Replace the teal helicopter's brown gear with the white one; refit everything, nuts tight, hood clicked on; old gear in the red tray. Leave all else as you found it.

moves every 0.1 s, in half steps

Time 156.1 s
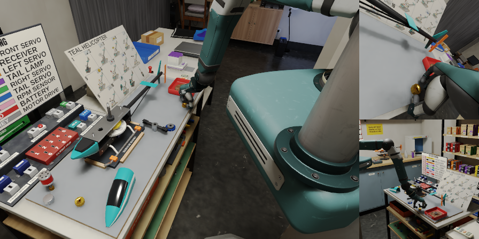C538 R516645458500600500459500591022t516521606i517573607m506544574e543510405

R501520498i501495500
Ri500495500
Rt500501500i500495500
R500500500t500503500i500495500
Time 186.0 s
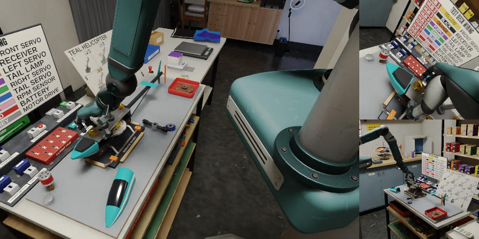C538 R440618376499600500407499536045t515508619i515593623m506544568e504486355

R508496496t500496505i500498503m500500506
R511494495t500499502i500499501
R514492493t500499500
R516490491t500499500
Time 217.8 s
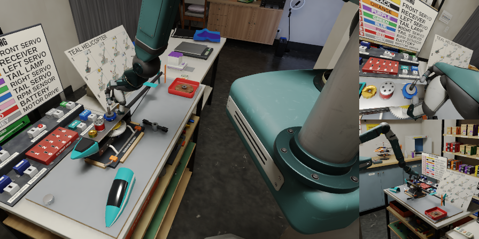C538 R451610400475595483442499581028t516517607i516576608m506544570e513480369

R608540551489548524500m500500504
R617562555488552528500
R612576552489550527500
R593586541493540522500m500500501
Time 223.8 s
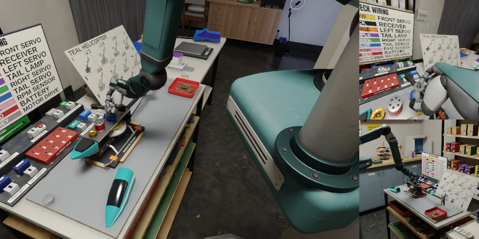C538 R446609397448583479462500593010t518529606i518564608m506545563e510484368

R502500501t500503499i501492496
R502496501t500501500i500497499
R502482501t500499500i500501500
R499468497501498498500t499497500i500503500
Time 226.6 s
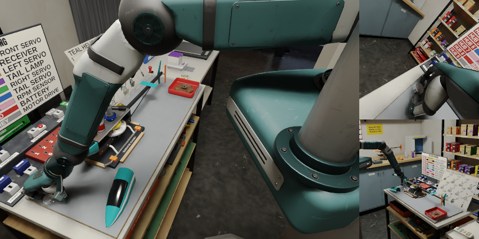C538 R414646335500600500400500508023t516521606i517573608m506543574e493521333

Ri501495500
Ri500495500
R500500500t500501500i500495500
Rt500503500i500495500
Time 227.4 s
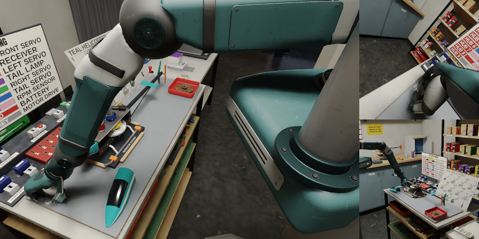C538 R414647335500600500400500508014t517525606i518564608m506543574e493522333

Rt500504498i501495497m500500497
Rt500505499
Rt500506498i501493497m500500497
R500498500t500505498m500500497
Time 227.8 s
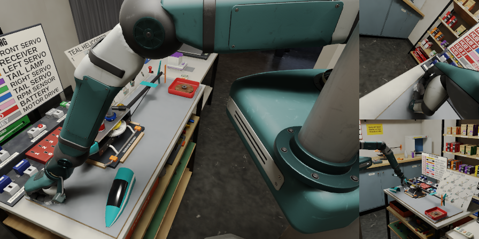C538 R414647335500600500400500508012t517527607i518565608m506544570e493522333

R500492500m500500497
R502462501m500500497
R504428508
R514400526500504500500m500500497
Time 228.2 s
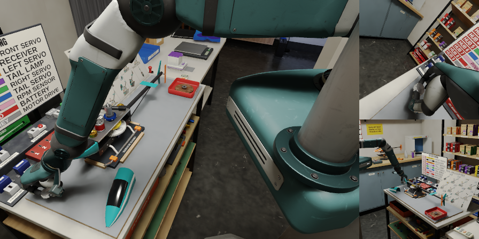C538 R414637336499600500400499508012t518527607i517565608m506544567e493514333

R527390550500510500500
R537392571498514499500m500500497
R545404586499516497500
R553418596499518497500
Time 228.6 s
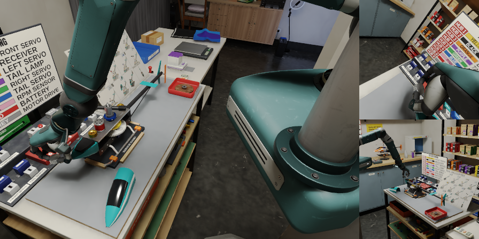C538 R422617351499600500402499518012t518527607i517565608m506544564e497492340

R557428604501520498500m500501499
R558436610501522498500
R561442614501522498500
R561448617501524498500
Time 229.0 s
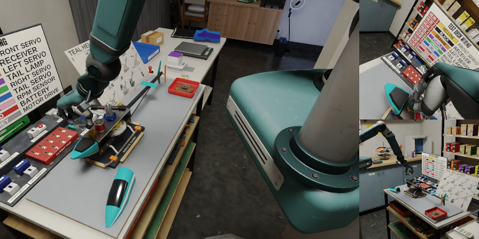C538 R434604373499600500406499533013t518527607i517565608m506545563e506478350

R561456617498524499500
R558468610498524499500
R552478598501520498500
R538498569501514498500
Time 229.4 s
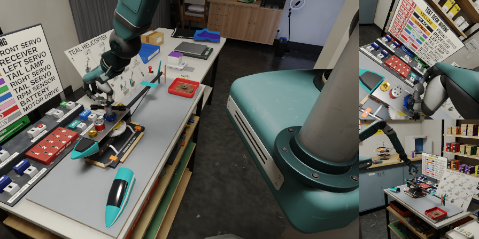C538 R444598393500600500412500547013t518527607i517565608m506545563e513471360

R523514545500508500500
R511516522500504500500
hold
hold
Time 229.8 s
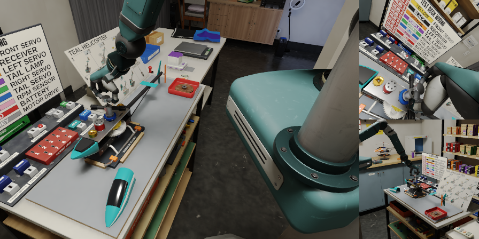C538 R446600397500600500413500550013t518527607i517565608m506545563e514473363

hold
R502504501
R502510501500500500500
R503514499
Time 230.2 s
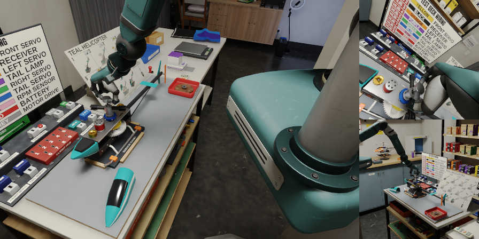C538 R447601397500600500413500550013t518527607i517565608m506545563e514474363

R503514499
R502514501
R500512500
hold
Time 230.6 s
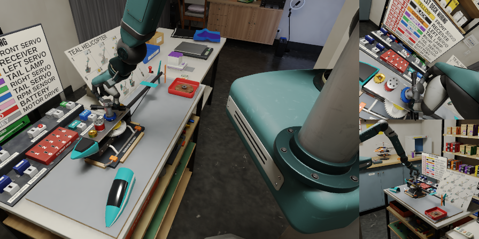C538 R447604397500600500413500550013t518527607i517565608m506545563e513476364

hold
R502502501
hold
Rt499503498i501494498
R502500501t499501499i500498499
Rt500499500i500501500
R503498499t500496500i500503500
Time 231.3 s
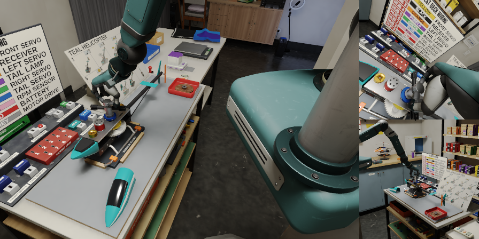C538 R447604397500600500413500549013t518527607i517566608m506545563e513476364

R504498498t499494500i499505500
Rt497486504i497517504m500499505
R502500497t498485513i498524516m500498507
R505500496t498484516i499518515m500499507
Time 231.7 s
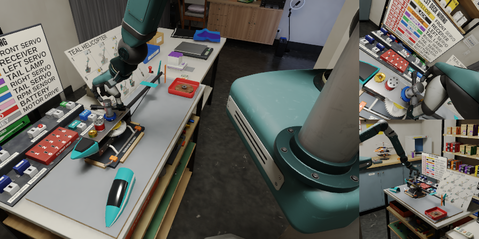C538 R447604397500600500413500550035t516513613i514584617m506543567e513475364

R505498496t501491511m500500506
R506496495t501495505i501499502m500501504
R506496495t500499502m500501503
R509494494t500499501i500499501
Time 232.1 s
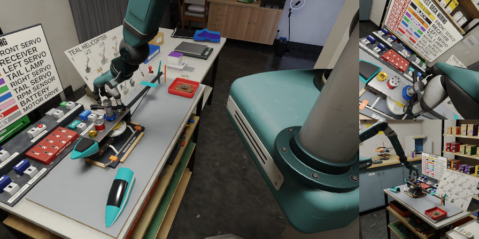C538 R449603396500600500413500550048t516504624i515591625m506544573e513474363

R512492493t499500500m500500501
R516490494
R518490491
R521492490
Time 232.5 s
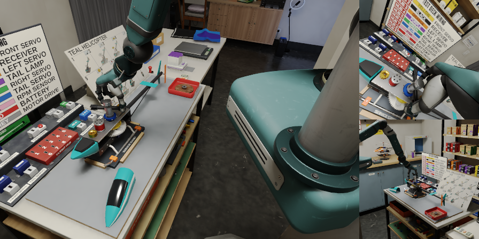C538 R452602394500600500413500550048t515504625i515590626m506544574e515472363

R521494490
R522498500500502500500i500498500
R525500510500504500500i500494500
R528498509500504500500i500491501
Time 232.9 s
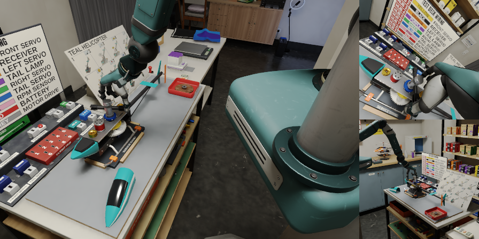C538 R455601394500600500414500551052t515504625i515598624m506544574e516470363

R527498504i500489501
R522500493i501489501
R514500483i501490501
R505500475498496499500i501493501
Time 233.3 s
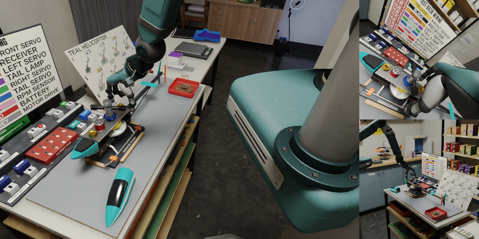C538 R459601394499600500414499552047t515504625i514589625m506544574e518468363

R494500469498494499500
R484502467500492500500
R474502470500492500500i503502500
R472502481500494500500i503506500
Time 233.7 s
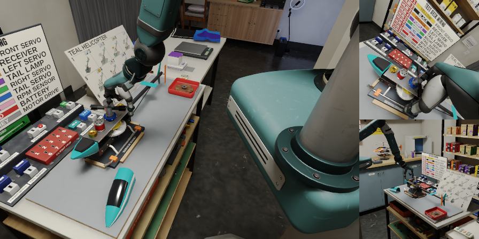C538 R458601388500600500412500548043t515504625i515581626m506544574e516468360

R472500491500496500500i502509500
R479500505i500508500
R490500515500502500500i499505500
R499500526500504500500
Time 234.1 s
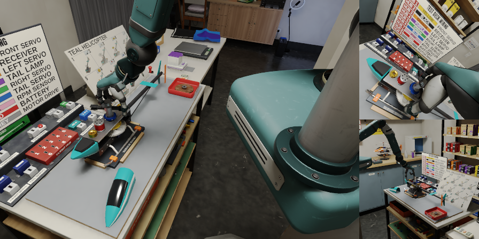C538 R453601389500600500412500547048t515504625i517590626m506544574e515469360

R507500532500506500500i498501499
R516500533500508500500
R526500530
R531500521500506500500i496493501
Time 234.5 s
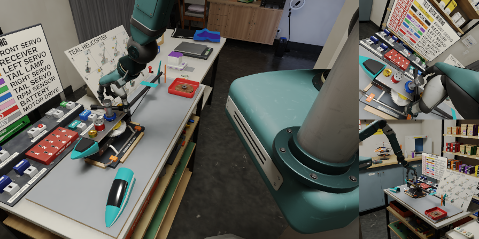C538 R455601394500600500413500550052t515504624i517599624m506544574e516470362

R530500509i496489501
R523500494i498489501
R514500483i500491501
R504500476500496500500
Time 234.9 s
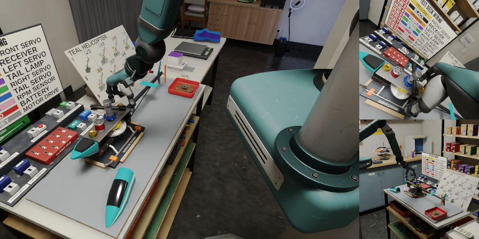C538 R459601394500600500414500552047t515504625i512588625m506544574e518468363

R496500473500494500500i502497501
R484500470500492500500
R474500470500492500500i503503500
R471500478i503507500
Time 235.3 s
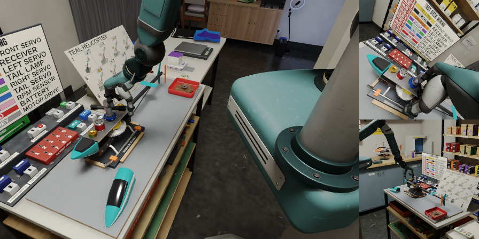C538 R458601388499600500412499548043t515504624i514581626m506544574e516468360

R472500491498496499500i502510500
R479500505i501509499
R490500518500500500500i500506499
R499500526500504500500i499502500
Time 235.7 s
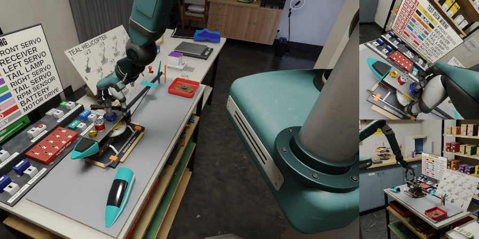C538 R454601389500600500412500547048t515504625i517589626m506544574e515469360

R506500531500506500500i498502500
R509500526i498500500
Ri497496500
Ri497494500
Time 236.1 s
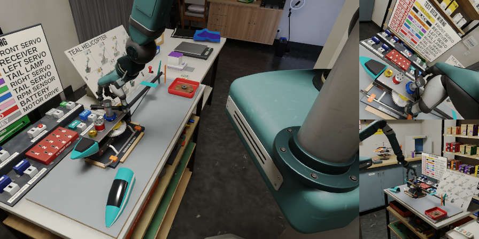C538 R453601392500600500413500549051t515504624i518597625m506544574e516470362

Ri497492500
Ri496490501
Ri496489501
R515498510500504500500i497488501
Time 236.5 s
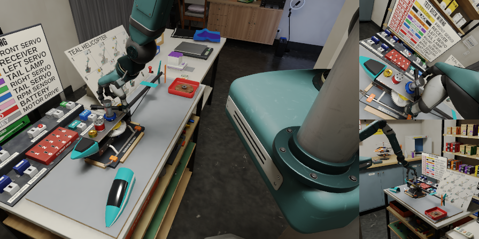C538 R453601393500600500413500549051t515504625i515597624m506544574e516470362

R523498516500506500500i499486501
R530500513500506500500i500485501
R528500502i501486501
R521500490i502489501
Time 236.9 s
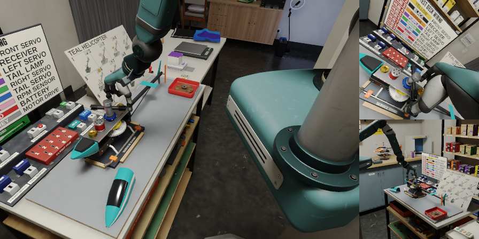C538 R458601395500600500414500552046t515504625i513586625m506544574e517469363

R512500482500498500500
R504500476500496500500i502499500
R496500473500494500500i502503500
R485500473500494500500i502505500
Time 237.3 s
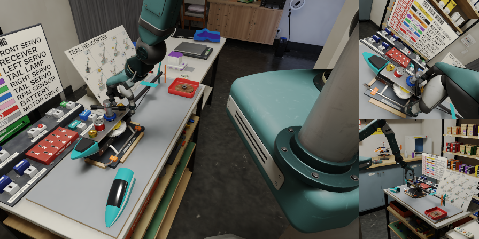C538 R459601391500600500413500550043t515504624i514580625m506544574e517468362

R478500473500494500500i502507500
R474500482500494500500i502510500
R474500492i502511500
R481500506i501510500
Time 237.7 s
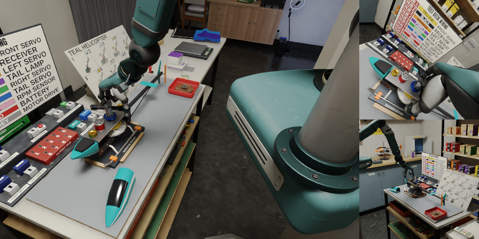C538 R455601387500600500412500547047t515504625i517588626m506544574e516469360

R492500516500502500500i500505500
R498500525500504500500i498500500
R506500531500506500500
R517500531500508500500i498498500
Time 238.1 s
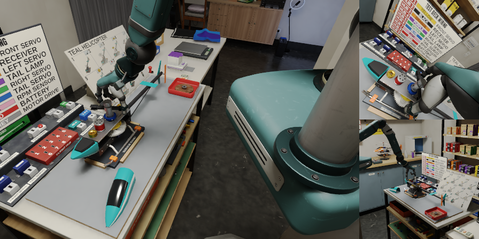C538 R453601391500600500412500548050t515504624i518595625m506544574e515470361

R527500528i497495500
R531500519500506500500i497491500
R529500507i497488501
R523500494i499488501
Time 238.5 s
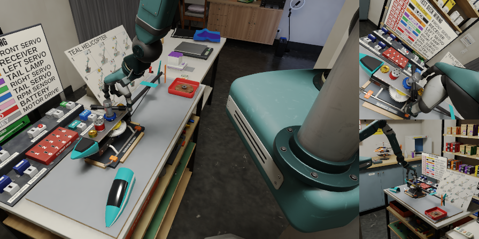C538 R458601395500600500414500552050t515504624i514594624m506544574e517469363

R514500483i500490501
R505500475498496499500
R496500471500494500500i501498500
R484500470500492500500i502501500
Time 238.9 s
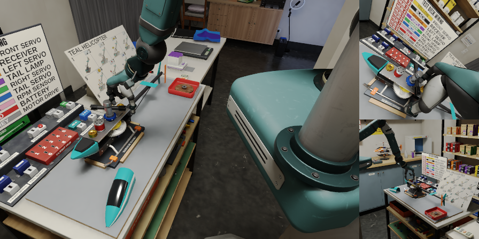C538 R460601391500600500414500550044t515504624i513583625m506544574e517468362

R476500471500492500500i503504500
R472500481i503508501
R474500492500496500500i502510500
R479500505i501509500
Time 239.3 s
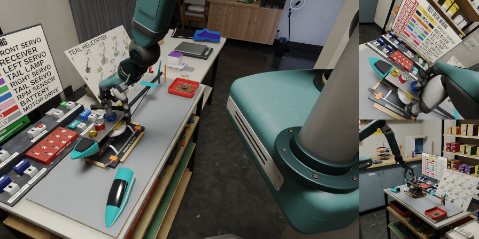C538 R455601387500600500412500547046t515504624i516587626m506544574e515469360

R489500517500502500500i500505499
R499500526500504500500i499502500
R509500530500506500500
R517500531500506500500
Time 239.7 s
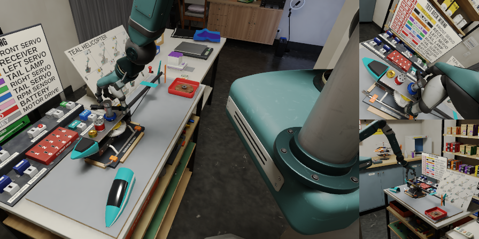C538 R453601391500600500412500548050t515504624i518595625m506544574e515470361

R526500530500508500500i497496500
R531500519i497492500
R530498506498504499500i497489501
R522498493i498489501
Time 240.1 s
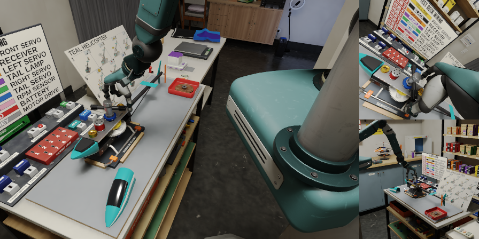C538 R458601395500600500414500552050t515504624i514595624m506544574e517469363

R514500483500498500500i500490501
R504500476500496500500
R496500473500494500500
R484500470500492500500i503500500
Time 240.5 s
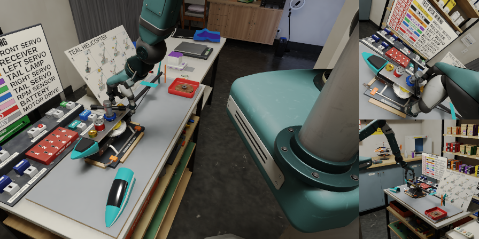C538 R460601392500600500414500551045t515504625i513583625m506544574e517468362

R477500470500492500500i503504500
R471500478500494500500i503508500
R472502491500496500500i502509500
R479500505i501509500
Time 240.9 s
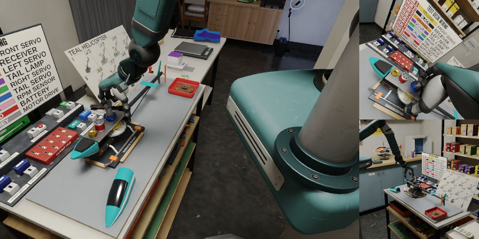C538 R455601387500600500412500547047t515504624i516587625m506544574e515469360

R492500516500502500500i500504500
R499498526500504500500i499501500
R507500529500506500500i498500500
R508500524i498500500
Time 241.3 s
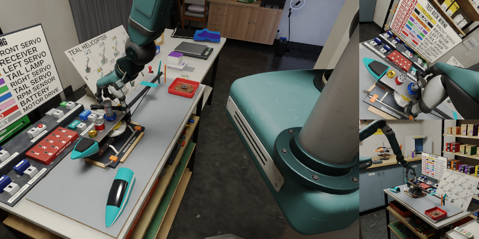C538 R453601391500600500412500548050t515504624i519594625m506544574e515470361

R510500517i497497500
Ri497494500
Ri496492500
Ri496490501
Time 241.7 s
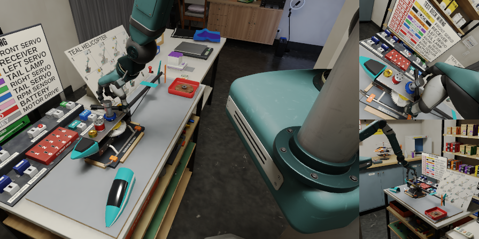C538 R453601392500600500413500549051t515504624i517597625m506544574e516470362

Ri496489501
R511500505i497488501
R514500507500504500500i498487501
R516500508i499486501
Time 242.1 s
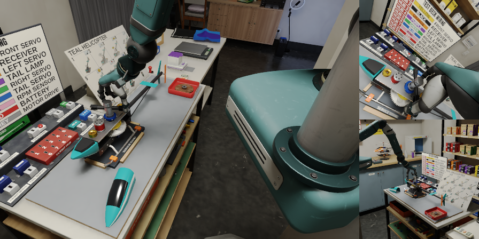C538 R454601393500600500413500550051t515504624i513596624m506544574e516470362

R517498507i501485501
R517500504498502499500i502486501
R516500501498502499500i503487501
R516500498500502500500
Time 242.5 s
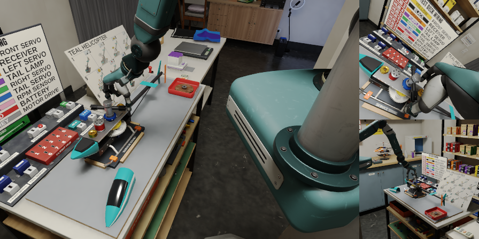C538 R457601395500600500414500552047t515504624i512587625m506544574e517470363

R515500496i503492501
R513500492i503496501
R508500491i502501500
R505500489i502504500
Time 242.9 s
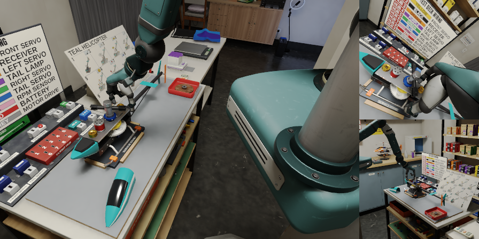C538 R459601394500600500415500552044t515504624i515581626m506544574e518469363

R503500488500498500500i501505500
R502500487i502505500
R498500484i502506500
R494500484500496500500i502506500
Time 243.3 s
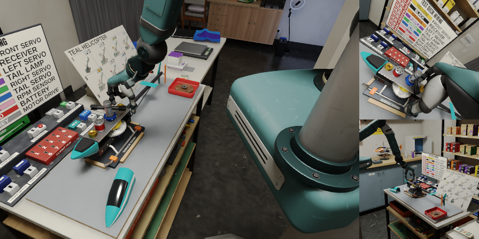C538 R460601392499600500414500552045t515504625i515584626m506544574e518468363

R491500484i502507500
R488500485500496500500i502508499
R486500485500496500500i502510499
R485500487500496500500i502511499
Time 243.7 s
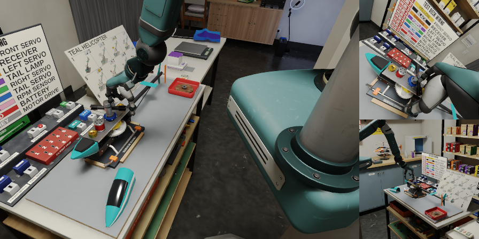C538 R459601390500600500413500550045t515504624i515583626m506544574e517468361

R485500487500496500500i502513499
R484500492500496500500i501515499
R485500494i500515498
R483500496500496500500i499515498
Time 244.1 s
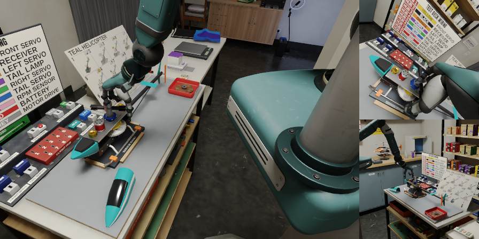C538 R457601387500600500412500548047t515504624i518587626m506544574e516468360

R484500499i499514498
R487498501i498510498
R489498502i498504499
R489500505i499494501
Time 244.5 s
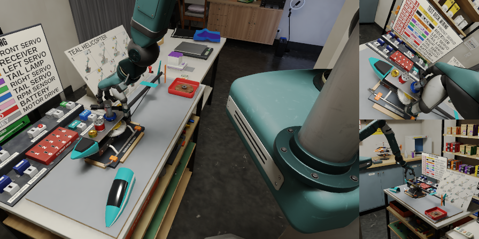C538 R455601387500600500412500547053t515504624i516601624m506544574e515469360

R492500509i499490502
R495500511
R499500512500502500500i500495500
R502500511i499496500
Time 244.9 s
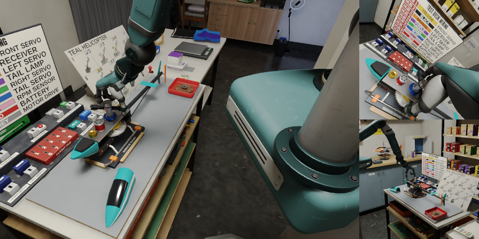C538 R453601389500600500412500547049t515504625i516592626m506544574e515470360

R505500513500504500500
R508500517i498497500
R509500518500504500500
R511500520i497496500
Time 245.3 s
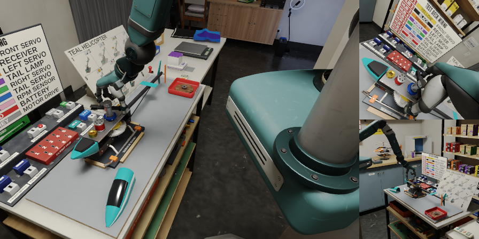C538 R453601391500600500412500548050t515504624i518593625m506544574e515470361

R514500519500504500500i496494500
R516500518500506500500i496492500
R519500515i496490501
R518498512498504499500i497488501
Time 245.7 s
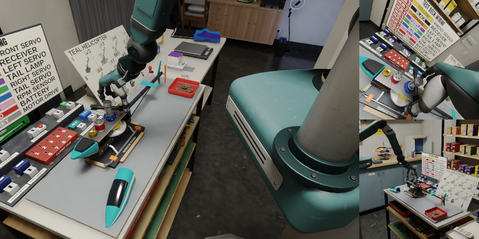C538 R454601394500600500413499550051t515504624i514596624m506544574e516470362

R519498508i499487501
R517500504500502500500i501487501
R514500500500502500500
R514500497
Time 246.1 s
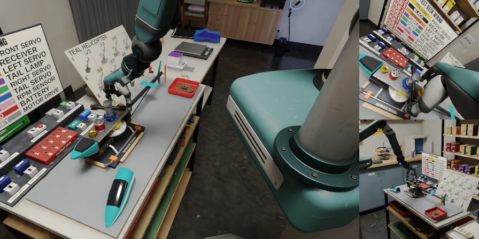C538 R457601395500600500414500552046t515504624i512587625m506544574e517469363

R513500495i503495501
R510500492i503498501
R507500490i502501500
R503500488i502503500
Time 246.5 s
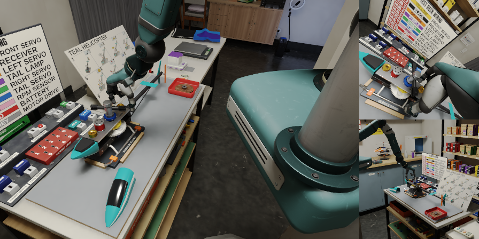C538 R459601394500600500414500552045t515504624i514583626m506544574e518469363

R502500487500498500500i502504500
R498500484i502504500
R495500482500496500500i502504500
R492500483i503504500
